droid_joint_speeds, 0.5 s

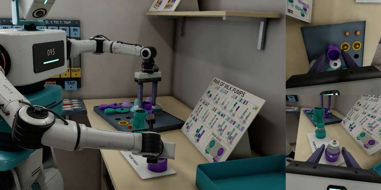R joints 66 27 -83 63 -45 55 -85, 542 17 66, -5 86 -50, 100 6 0, 74. L joints 81 85 -84 102 88 -87 -28, 391 481 105, 0 0 -100, -70 -71 0, 66. Torso joints 380. Base. Camera 714 -959 529, -23 94 -25, 97 24 3

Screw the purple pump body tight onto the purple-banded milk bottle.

[0.00, -0.01, 0.00, -0.01, 0.00, 0.00, -0.01, 0.67, -0.01, 0.00, 0.00, -0.01, 0.00, 0.01, 0.00, 0.69, 0.001, 0.000, 0.000, 0.000]
